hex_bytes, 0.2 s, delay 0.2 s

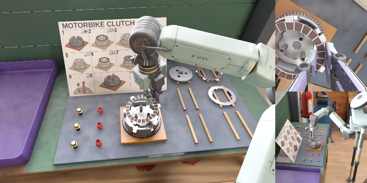R 51 458 412, 13 99 10, 81 -16 57, 13. Camera 590, 0 72 69, 100 0 0

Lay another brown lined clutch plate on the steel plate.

7FE7EA88D800800800F16
